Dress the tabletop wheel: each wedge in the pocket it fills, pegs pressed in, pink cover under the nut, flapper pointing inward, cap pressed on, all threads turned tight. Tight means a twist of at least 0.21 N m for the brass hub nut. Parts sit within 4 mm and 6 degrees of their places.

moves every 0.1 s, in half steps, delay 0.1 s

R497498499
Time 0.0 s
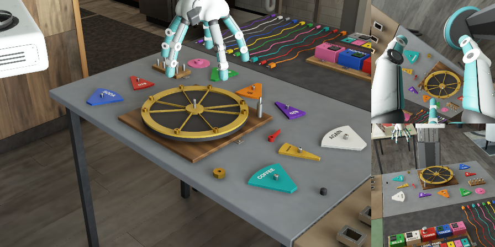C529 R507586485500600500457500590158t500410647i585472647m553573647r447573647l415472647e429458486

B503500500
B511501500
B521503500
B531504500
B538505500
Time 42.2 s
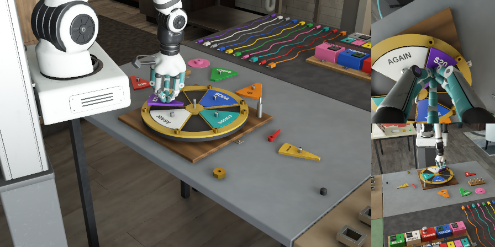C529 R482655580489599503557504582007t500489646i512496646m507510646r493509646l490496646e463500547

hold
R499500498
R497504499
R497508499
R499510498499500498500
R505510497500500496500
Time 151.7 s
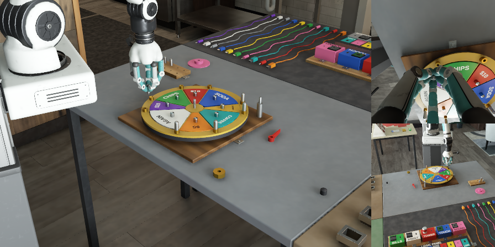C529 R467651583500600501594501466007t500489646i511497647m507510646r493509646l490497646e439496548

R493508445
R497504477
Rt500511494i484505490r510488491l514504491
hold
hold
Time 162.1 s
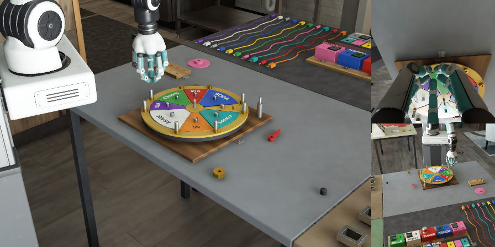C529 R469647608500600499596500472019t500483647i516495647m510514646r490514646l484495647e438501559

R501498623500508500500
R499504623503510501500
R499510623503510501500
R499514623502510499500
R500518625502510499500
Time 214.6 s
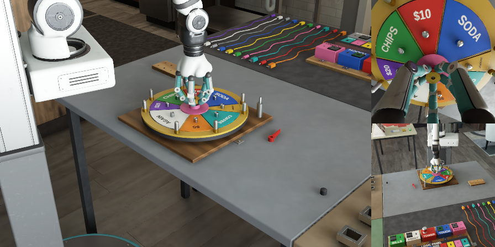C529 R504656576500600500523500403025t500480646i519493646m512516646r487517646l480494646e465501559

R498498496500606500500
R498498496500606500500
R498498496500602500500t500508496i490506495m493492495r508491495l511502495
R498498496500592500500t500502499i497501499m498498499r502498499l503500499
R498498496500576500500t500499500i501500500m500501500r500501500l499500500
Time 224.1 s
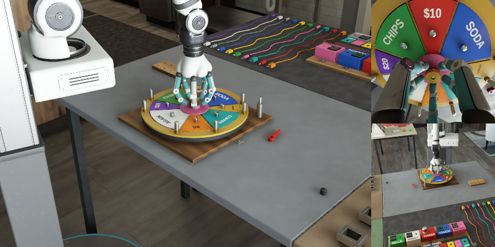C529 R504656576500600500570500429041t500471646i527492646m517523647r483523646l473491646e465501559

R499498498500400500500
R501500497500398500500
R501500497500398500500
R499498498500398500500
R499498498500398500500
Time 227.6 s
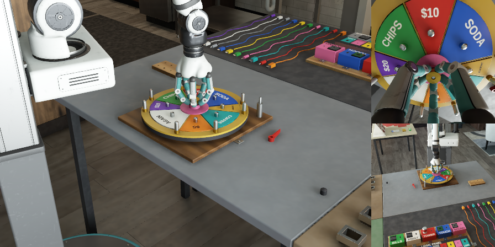C529 R503657576500600500542500409024t500480646i519493646m512517646r489516646l482494645e465501559

R501496497500554500500
R501496497500556500500
R501496497500556500500i474511482m485475482r514475482
R501496497500556500500
R501496497500556500500
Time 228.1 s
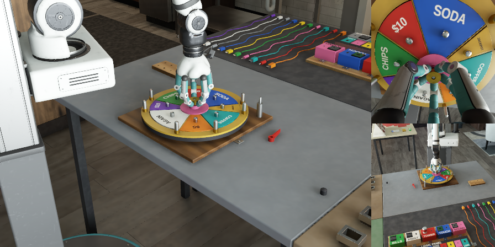C529 R503657576500600500491500400025t500480646i519491646m514516646r491517646l482496645e465501559

R501496497500556500500i475514482m482477482r512473482l525504484
R501496497500556500500i477517482r510472481l527501483
R501496497500556500500i479520482m480481483r508471481l528497483
R499496498500542500500i480522483m478483484r505469482l529494483
R499496498499520498500i482525483m477485484r503468482l530490483
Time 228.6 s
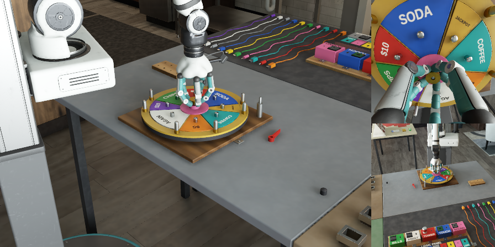C529 R504657576499600500447499415024t500480646i514487644m517510645r496520645l480502645e465501559

Ri482526483m475486484r501467482l530487483
R499498498500500500500i483528483m475487484r500466482l531485483
Rt501521488i483529482m474487484r499465481l531484482
Rm473488483l532483481
Rt501521487r499464480
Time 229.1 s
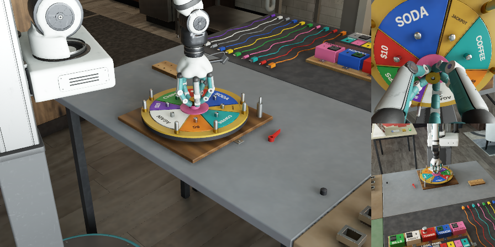C529 R504657576499600499447499415023t500481646i516491645m513513646r492519646l480492646e466501559

Rt501521487i482525482m476486483l532496480
Rt501516491i484510488m484487488r506471484l515509490
R492498502502502499500t500507497i496494500m499494498r503491496l504505498
Rt500501499i503484505m507498501r502502500l498503501
R495498503t500501499i503485505r501502500l498503501
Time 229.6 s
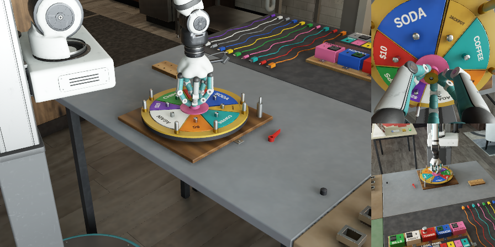C529 R504656576500600500446500416025t500479647i517508642m508517645r490519647l487479643e465501558

R495498503t500501499i502488503m504500500r500502500l498503500
R496496500m503499500r499501500l498502500
R497494499t500498500i501496500m503501500r498502500l497501500
R497486499t500494500i504494500m505504500r495504500l493502501
R497478499t500493500i506493500m504506500r495502500l492505502
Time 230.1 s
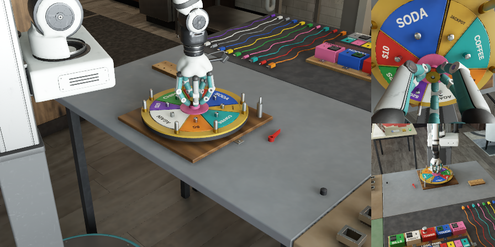C529 R504655576500600500446500416032t500477646i522495646m515518646r489523647l483483644e464500558

R500472496t500495500i506493500m502505500l492507502
R509468491500498500500t500502500i500499501m498500501r499495500l496508502
R528470479498492501500t500505500i498502501m497497500r501495499l500506501
R551474468500484500500r502495500
R573480454500478500500t500501500i500502500m499499500r501498500l500501500
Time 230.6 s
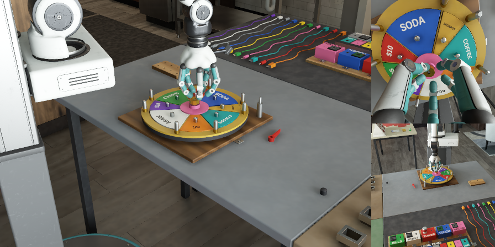C529 R510647573500600500451500413032t500476646i525491647m515520647r486520647l477492646e461497554

R589486445500474500500t500505498i492503497m495493497r505493497l508503497
R594494442500472500500t500501500i499501500m499499500r500499500l501501500
R594500442500472500500t500502499i496501498m498497498r503496498l503501498
R594510442500474500500t500498501i501500501m502502501r498503501l497499501
R593518440499474498500m501502501
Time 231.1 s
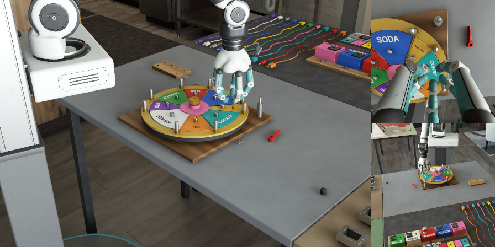C529 R535647557499600500474500403025t500478646i521493645m512517645r488516645l480493645e473504547

R594528442499472498500
R589538445499472498500l499500501
R572544455501478497500
R551544468501484497500
R525540483
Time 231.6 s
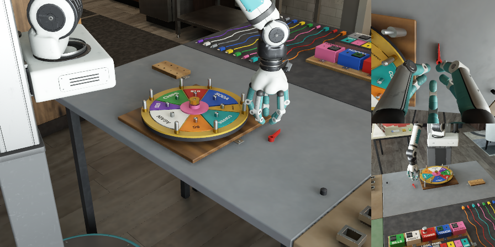C529 R557658544499600500496500400030t500477646i522493646m513519646r486519646l478493646e489519541

R506532495
R498516501
hold
R497498499500500500500
hold
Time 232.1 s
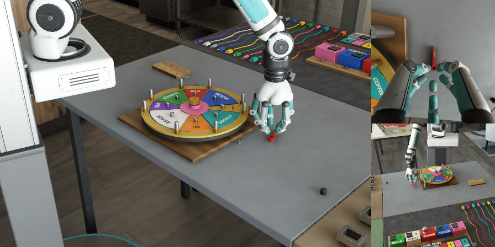C529 R558662544500600500497500400030t500477646i522493646m513519646r486519646l478493646e491522541

R499502498
R500512500
R502524499
R502530499500498500500
R499532498t500501500i499500500m500499500r501499500l501500500
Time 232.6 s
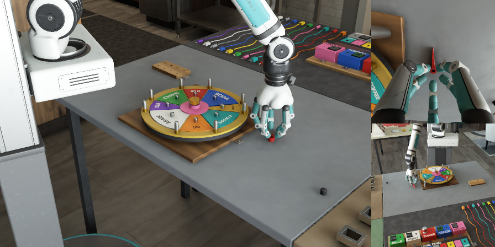C529 R558667544499600500498500400030t500477646i522493646m513519646r486519646l478493646e493526541

R499522498t500504500i496501500m498496500r503496500l504501500
R497512499
R498504501t500504500i496501500m497496500r503496500l505502500
Rt500504500i495501500m497496500r503496500l505502500
Rt500504500i496501500r503496500l505502500
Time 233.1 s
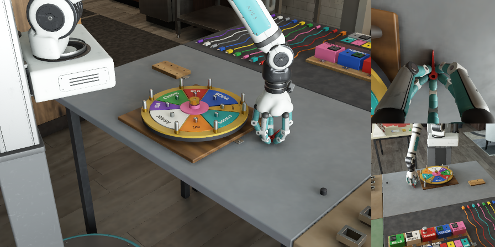C529 R558670544500600500498500400020t500482646i518494647m511514646r490514647l483495647e495528541

R499500498t500501500i500499500m497496500r503496500l505501500
Rt500499500i501500500m497496500r500500499l505501500
Rt500501499i499500499m499499499r501499499l501500499
Rt500506497i491503496m497496496r504495496l505503496
Rt500510496i486504494m493491493r508490494l511504493
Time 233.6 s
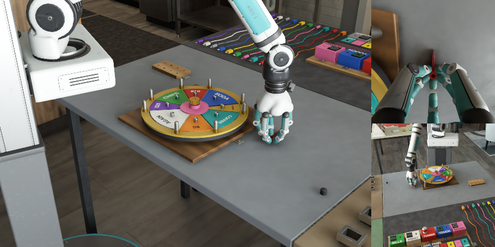C529 R558670543500600500498500400016t500483646i517495646m509512647r491513646l486495647e495528541

R498498501t500512494i484505491m490487490r510487491l515505490
R498486501500498500500t500510495m490488492l514505492
R497472504500490500500i486503492
R496458513500472500500m491489492
R495452525500450500500l513506492
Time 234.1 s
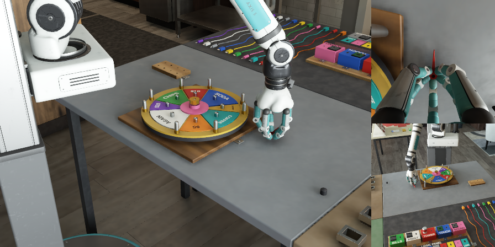C529 R558665545499600500508500400012t500485646i515496646m508511646r492511645l488495646e493525542

R493450535500428500500
R492452542500414500500
R491454545500408500500
R491456545500406500500
R491458545500406500500
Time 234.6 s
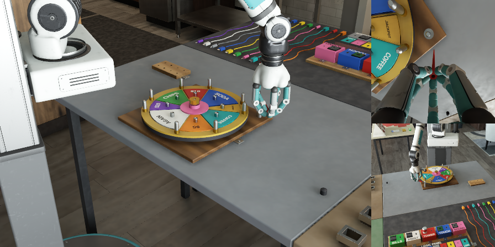C529 R556653556500600500576500435012t500485646i515496646m508511646r492511645l487495646e486517547

R491464545500406500500
R491472545500406500500
R493480544500408500500i486502492
R493488544501408502500
R492498542501410502500
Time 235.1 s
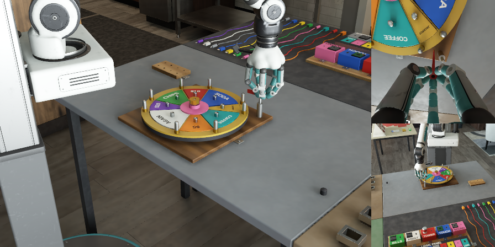C529 R555646569500600500598500518012t500485646i515496646m508511646r492511645l487495646e482513552

R493510535500426500500
R495518525500446500500
R496512511500472500500t500510494i486501492m491490492l512507492
hold
hold
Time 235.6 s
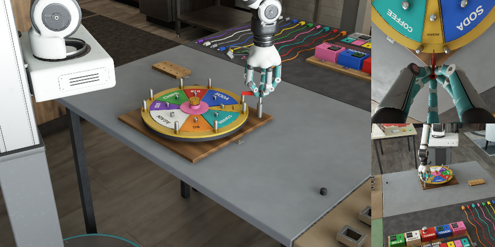C529 R554649575500600499583500556012t500485646i515496646m508511646r492511646l487496646e483515555

R499498498
R499500498
R499504498
R499506498
R499510498
R499516498
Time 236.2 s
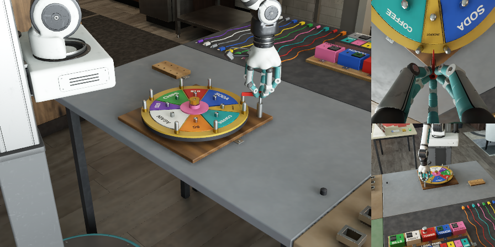C529 R554650575500600499583500556012t500485646i515496646m508511646r492511646l487496646e484516556

R499520498
R499520498
R499518498
R499514498
Rm490491492r509487491l512506493
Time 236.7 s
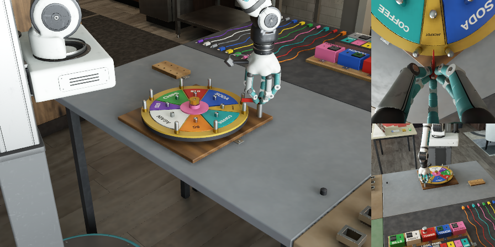C529 R554656574500600499583500556012t500485646i515496646m508511646r492511646l487496646e486519556

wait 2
Rt500505498i493501497m495495497r505494496l506503497
Rt500500501i500500501m500499500r501500500l501500500
Rt500499500i501500500m501500500r500501500l499500500
Rm500501500
Rt500499499i500499499m500501499r499501499l499500499
Rt500499499i501499499l499500499
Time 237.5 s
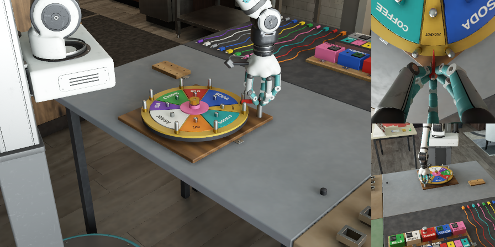C529 R554656574500600499583500556016t500483646i517496646m509512646r491512646l486495646e486519556

Rt500495500i505498500m503504500r496504500l495499500
Rt500493500i506497500m504506500r496505501l493498500
Ri506497501r496505501
Rt500498501i502498501m502503501l496499501
R499496498m501502501l498499501
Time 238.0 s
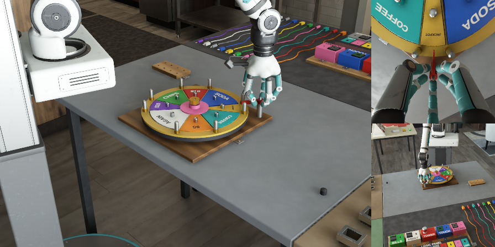C529 R554657574500600499583500556029t500476646i523493646m513518646r487517646l479493646e486519556

hold
R499488498
R497474499
R500464491
R504466478
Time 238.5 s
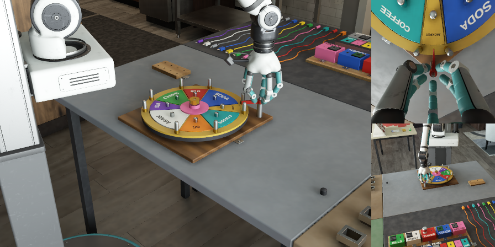C529 R554652574500600499583500556029t500477647i522493647m513519647r487518646l479493647e484516555

R512472452t500503500i497501500m498498500r502498500l502501500
R522480422t500504498i495501498m498496498r502497498l504501498
R528490403t500502500i499500500m499499500r501500500l501500500
R530498394t500501500i499500500m499499500r501500500l501500500
R531504388t500504498i494502497m496495497r503496498l506502497
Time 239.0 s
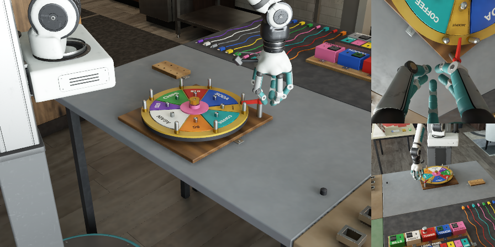C529 R560648553500600500583500556025t500480646i520493646m512517646r488517646l481493646e485516545

R531510388t500500501i500500501m500500501r499500501l500500501
R530514391t500499501i500500501r500500501
R530520389m502502502
R530522389t500499500
R530522391499502498500
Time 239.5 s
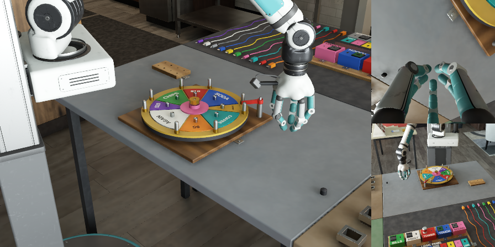C529 R569653523500600500583500556024t500480647i519494647m512516647r488516647l481493647e492523531

R530522391
R529524392
R529524392
R530520391
R527516402
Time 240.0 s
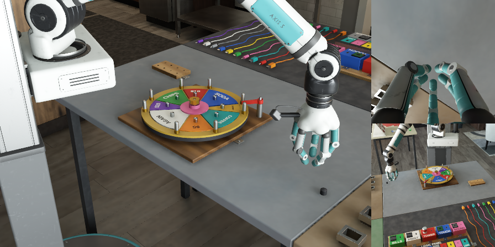C529 R577659493500600500583500555024t500480647i519494647m512516647r488516647l481493647e497538516

R519514426
R512508456
R503500483
hold
R498496501
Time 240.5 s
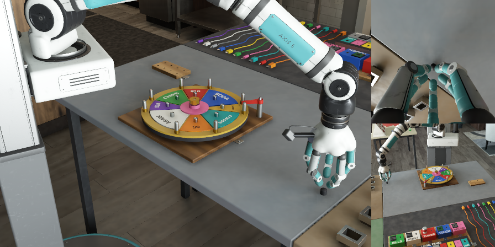C529 R580662481500600500583500555024t500480647i519494647m512516647r488516647l481493647e498545510

hold
R498506501
R499518503
R499528503
R496532502
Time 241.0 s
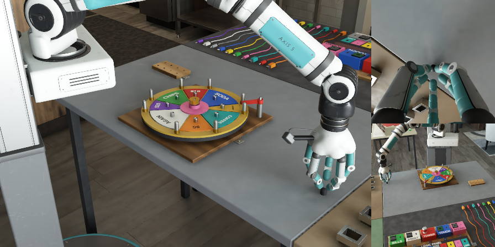C529 R581665482500600500583500555024t500480647i519494647m512516647r488516647l481493647e499548510

R496528502t500504500i496502500m498497500r502497500l504502500
R498518501500500500500t500505500i495502500m497496500r503496500l505502500
R498508501t500505500i494502500m497496500r503496500l506502500
R498500501t500505500i494502500m496495500r503495500l506502500
Rt500505500i494502500m497495500r503495500l506502500
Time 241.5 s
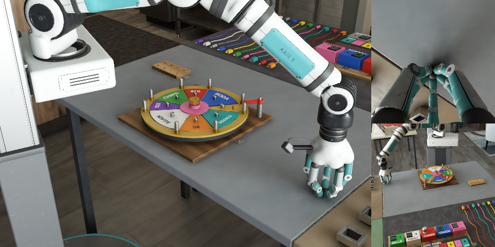C529 R580670482500600500583500555014t500485647i514496648m509512647r491513647l486495648e500551510

Rt500503500i499500499m499499500r502497500l502500499
Rt500504497i493502495m496495496r504495496l507502495
Rt500507495i488504492m493490492r507491492l512504492
Rt500510493i484505490m491487490r509488490l516505490
Ri485505491m491488491l515505491
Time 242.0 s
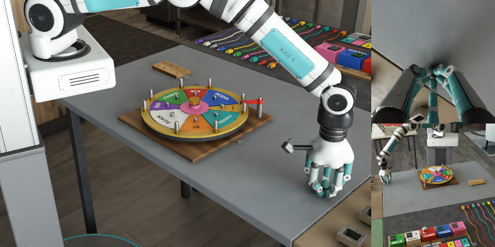C529 R580670482500600500583500555011t500487646i513496647m508510646r492511646l487496647e500551510

Rt500509495m491489492r508489492
R495496503
Ri486504492l514505492
hold
R498496501
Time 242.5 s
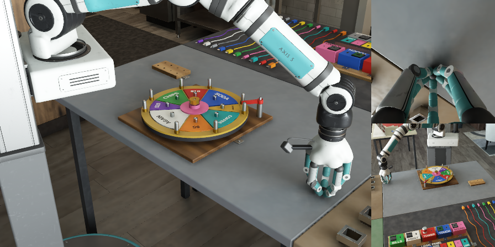C529 R580670482500600500583500555010t500487646i512496647m508510646r492511646l487495647e500550510

hold
R496496502
R496484504
R495468512
R488456535
R482450563
R471450590
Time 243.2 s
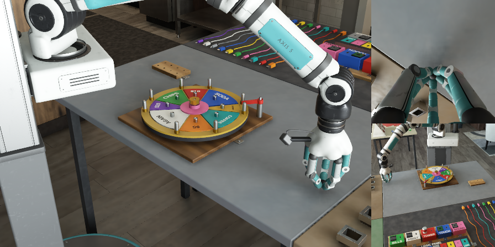C529 R579663487500600500583500555010t500487646i512496647m508510646r492511646l487495647e498541514

R465456609
R462462617
R464466616
R464470616
R463476619
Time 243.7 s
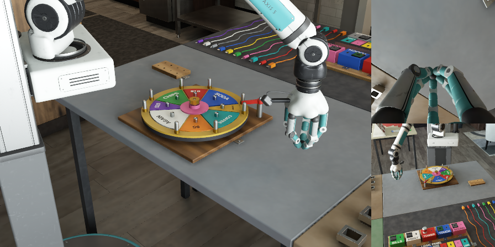C529 R570653517501600499583500555010t500487646i512496647m508510646r492511646l487495647e491523530

R465480618
R464484616
R464488616
R464490616
R463494614
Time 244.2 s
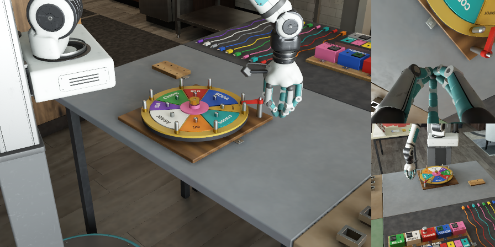C529 R561649550500600499583500555010t500487646i512496647m508510646r492511646l487495647e486516545

R464496612
R470500593
R478502567
R488500535
R496498511
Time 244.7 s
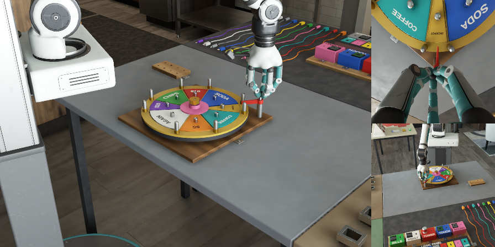C529 R553649575500600499583500555010t500487646i512496647m508510646r492511646l487495647e483515556

Ri486503492m491490493r507489493l514506491
hold
hold
hold
R498500496
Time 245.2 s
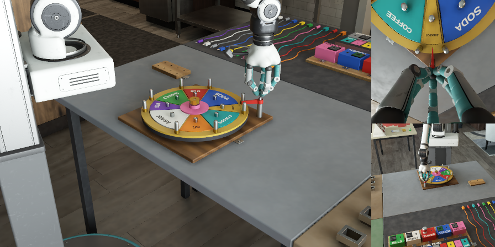C529 R553649575500600500583500555011t500487646i512496647m508510647r492511646l487496647e483515556

R500500496
hold
hold
hold
R499502498
R499506498
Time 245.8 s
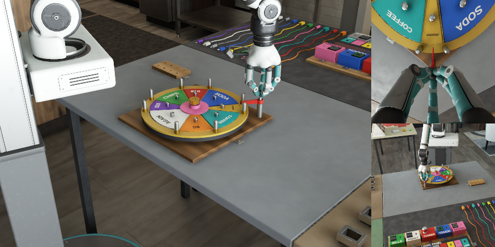C529 R554649575500600500583500555011t500487646i512496647m508510647r492511646l487496647e483515555

R499508498
R499510498t500507496i489502494m493492494r506492494l511504494
R499510498t500502499i496501498m497497498r502497498l504501498
R499508498t500499500i501500500m500501500r500501500l499500500
hold
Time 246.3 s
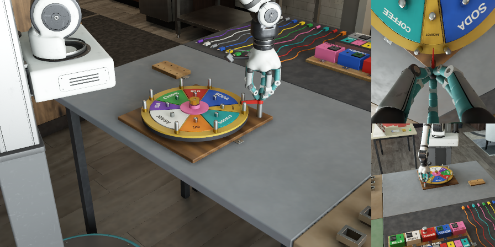C529 R554652575500600500583500555012t500486646i513496647m508511647r492512646l486495647e484517556

Rt500499500i501500500m501501500r500501500
Rr499501500l499500500
Rt500497499i503499499m502502499r498502499l497499499
Ri503499499m502503499l496499499
Rm501502500l497499500
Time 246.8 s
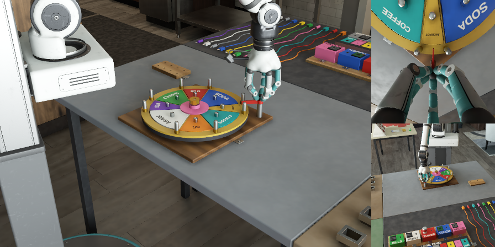C529 R554652575500600500583500555018t500483646i516495646m510513646r490514646l484494646e484517556

Rt500499500i503499500m501502500
R497496499t500499501r499501501
R497492499m500501500
R499486498t500500501i499500501m499499501r500500501l502501500
R499480498t500504500i496501500m497497500r502497500l506502499
